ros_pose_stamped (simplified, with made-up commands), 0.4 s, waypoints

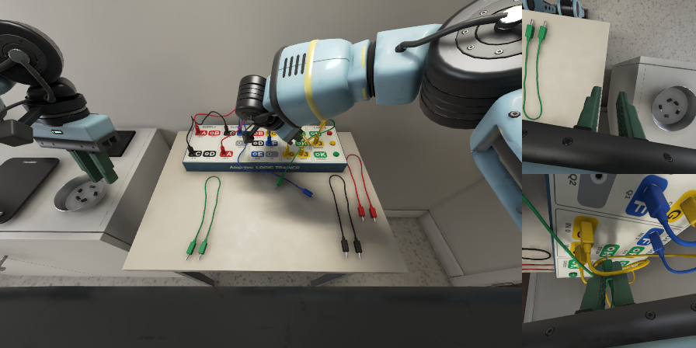R 609 -104 893, 33 -57 -75, 87 50 0, 11. L 415 320 961, -28 3 -96, 11 99 0, 22. Base. Head 0 54. Camera 200 0 1263, 59 0 -81, 0 -100 0
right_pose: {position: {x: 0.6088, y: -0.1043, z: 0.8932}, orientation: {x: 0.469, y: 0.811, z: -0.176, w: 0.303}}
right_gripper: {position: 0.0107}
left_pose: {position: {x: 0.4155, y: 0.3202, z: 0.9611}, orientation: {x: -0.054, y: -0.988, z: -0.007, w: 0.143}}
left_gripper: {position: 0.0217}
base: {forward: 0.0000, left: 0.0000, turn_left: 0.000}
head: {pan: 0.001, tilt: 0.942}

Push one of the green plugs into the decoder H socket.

right_pose: {position: {x: 0.6203, y: -0.1137, z: 0.8847}, orientation: {x: 0.470, y: 0.813, z: -0.171, w: 0.298}}
right_gripper: {position: 0.0000}
left_pose: {position: {x: 0.4151, y: 0.3209, z: 0.9610}, orientation: {x: -0.050, y: -0.989, z: -0.006, w: 0.143}}
base: {forward: 0.0001, left: 0.0000, turn_left: 0.000}
head: {pan: -0.003, tilt: 0.939}
